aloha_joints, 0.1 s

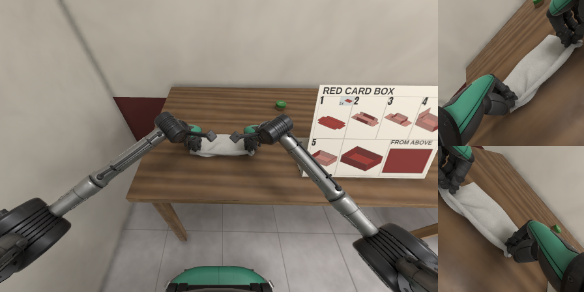R joints 31 25 -33 104 18 -77 26, 538 -114 829, 0 -2 -100, 98 20 -1, 0, tips 14 47 122, 22 53 126, 2 51 126, -13 47 122, -28 49 109. L joints 43 31 -49 102 26 -73 37, 538 86 829, -2 1 -100, -97 22 2, 0, tips 12 -47 123, 23 -54 127, 2 -49 126, -13 -47 122, -27 -49 109. Torso joints 256. Base. Head 0 42. Camera 132 0 1306, 66 0 -75, 0 -100 0
[0.746, 0.542, -0.852, 1.775, 0.456, -1.281, 0.639, 0.00, 0.012, -0.047, 0.123, 0.023, -0.054, 0.127, 0.002, -0.049, 0.126, -0.013, -0.047, 0.122, -0.027, -0.049, 0.109, 0.545, 0.432, -0.582, 1.811, 0.323, -1.340, 0.446, 0.00, 0.014, 0.047, 0.122, 0.022, 0.053, 0.126, 0.002, 0.051, 0.126, -0.013, 0.047, 0.122, -0.028, 0.049, 0.109, 0.256, 0.000, 0.000, 0.000, -0.001, 0.734]

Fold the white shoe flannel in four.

[0.745, 0.543, -0.851, 1.776, 0.456, -1.281, 0.638, 0.00, 0.016, -0.052, 0.120, 0.021, -0.049, 0.124, 0.004, -0.055, 0.126, -0.014, -0.058, 0.123, -0.029, -0.060, 0.110, 0.544, 0.433, -0.581, 1.811, 0.323, -1.340, 0.445, 0.00, 0.020, 0.076, 0.104, 0.019, 0.027, 0.114, 0.005, 0.039, 0.119, -0.013, 0.047, 0.122, -0.027, 0.049, 0.109, 0.256, 0.000, 0.000, 0.000, -0.003, 0.734]
